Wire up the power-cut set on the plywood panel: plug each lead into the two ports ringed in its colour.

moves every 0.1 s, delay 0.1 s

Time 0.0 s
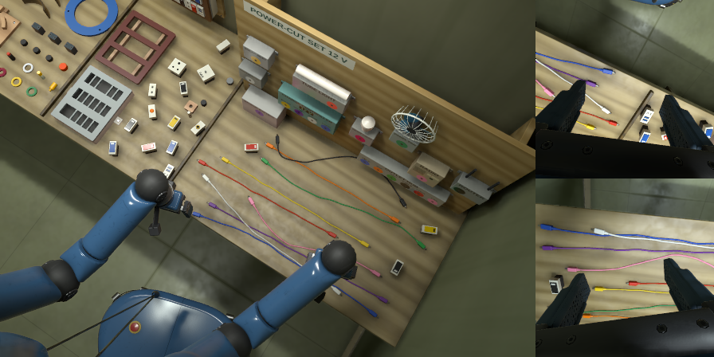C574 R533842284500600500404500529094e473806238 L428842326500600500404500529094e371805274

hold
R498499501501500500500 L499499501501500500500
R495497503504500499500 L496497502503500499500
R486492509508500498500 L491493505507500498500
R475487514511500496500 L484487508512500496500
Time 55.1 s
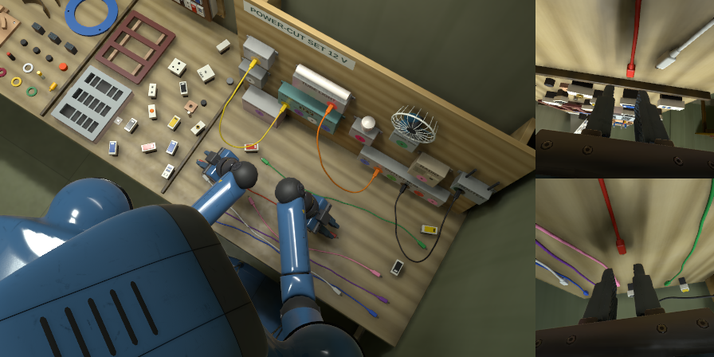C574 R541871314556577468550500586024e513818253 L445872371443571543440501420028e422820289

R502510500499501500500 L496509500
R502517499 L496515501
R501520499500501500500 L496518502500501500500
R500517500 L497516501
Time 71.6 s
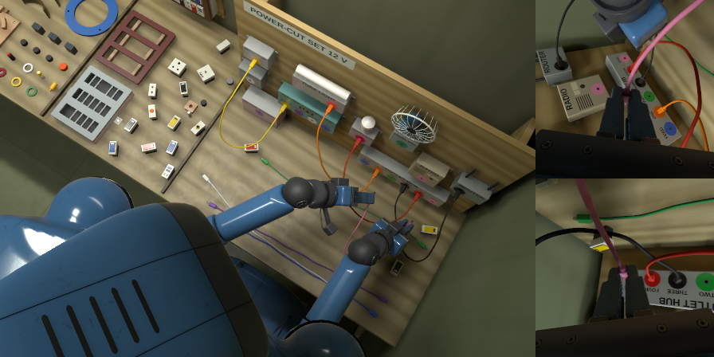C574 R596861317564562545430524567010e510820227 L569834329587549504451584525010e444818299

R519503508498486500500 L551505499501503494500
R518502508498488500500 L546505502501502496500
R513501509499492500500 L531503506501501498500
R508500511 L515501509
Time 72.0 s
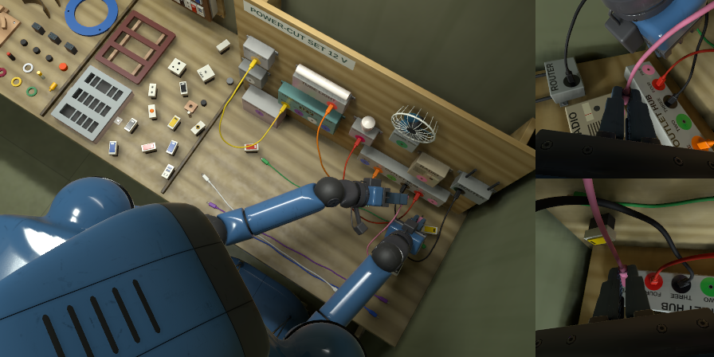C574 R604863321556563554419526553010e515820233 L588835330590543502458586527010e459812303

R503499507 L504501507
R500499502
hold
L500500499
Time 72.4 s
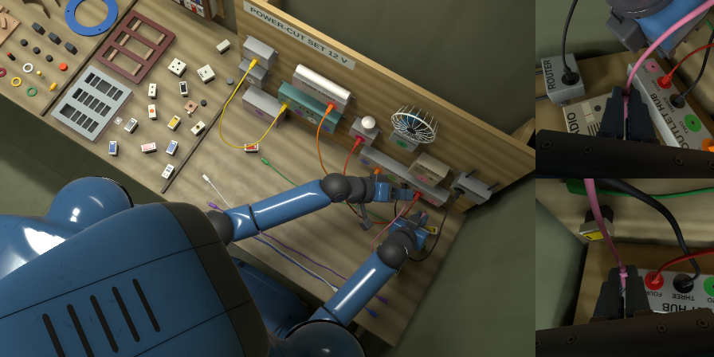C574 R605863323556563554419526553010e516820234 L589836332590543502458586528010e461811304

hold
R501500501 L501500501
R505500506500499500500 L505500506500500499500
R509500511 L509500511501501499500
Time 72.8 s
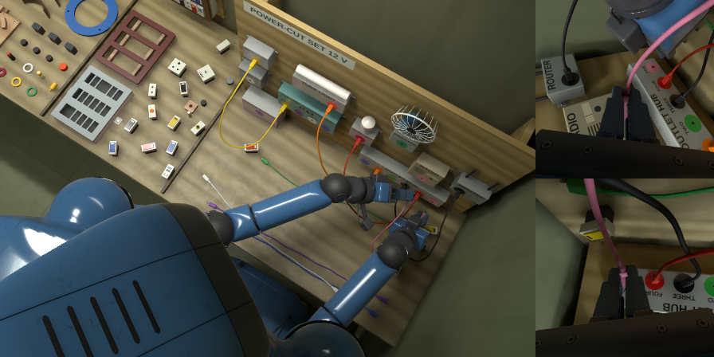C574 R605863323556563554419526553010e516820234 L590836332590543502458586528010e461811304

R510500512500499499500 L509501512
R508500512 L508500512
R507500511 L507500511
R506499509 L506499510
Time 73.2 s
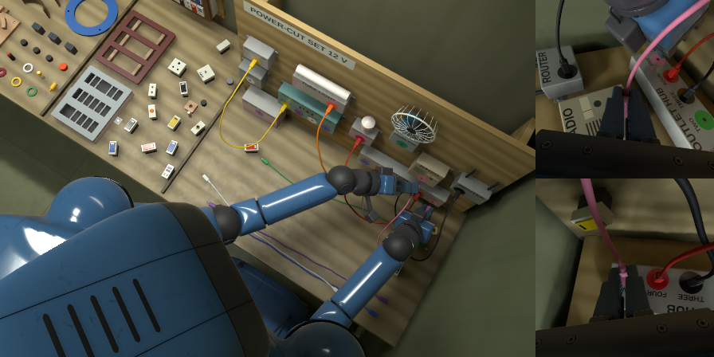C574 R610863329555563555419527552010e521820240 L594836338590543501459586529010e467808308

R505499509 L506499509
R506499510501500500500 L506499509
R508499513 L507500511
R511499516 L510500515
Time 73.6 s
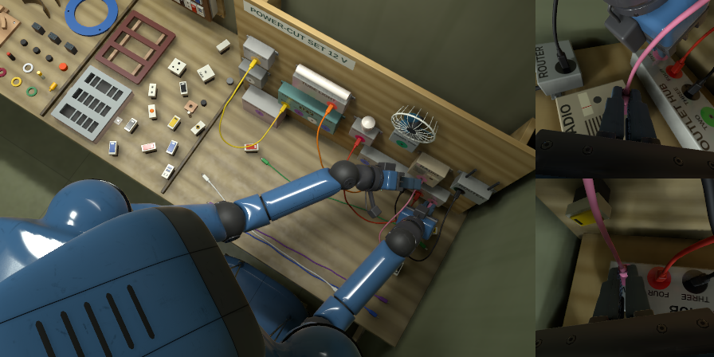C574 R611863330555563554419526552010e524819242 L595836339590543500458586529010e470805310

R513499519 L512500519
R515499522 L514499520501498498500
L514499519501497498500
R511499516 L511499515
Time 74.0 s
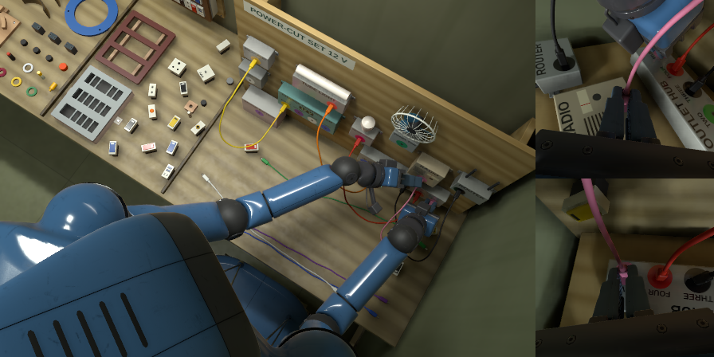C574 R612863332555565553419526552010e526819245 L596836341590544499458586529010e472804312

R506499507 L505499506
R500499498 L499499497
R499499497 L498499496
R499499499
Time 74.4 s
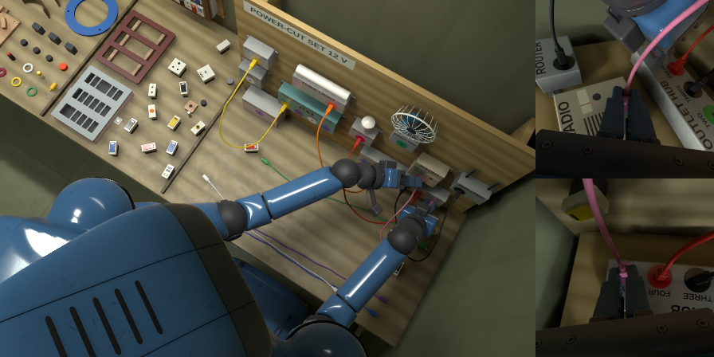C574 R612863332555563555419526552010e523819242 L596836341590543501459587528010e469806309

R499499500 L498499499
hold
L500500500500500500500 B500500500
hold
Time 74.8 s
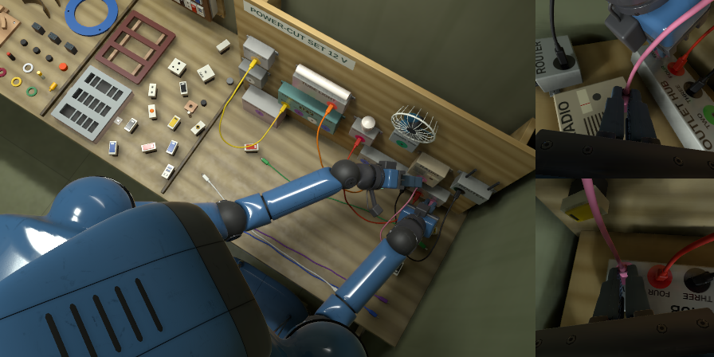C574 R612863332555563555419526552010e523819242 L596836341591542502459587528010e469806310

R499499500
L500500500
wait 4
R499499500500500500514 L500500500500500500518
hold
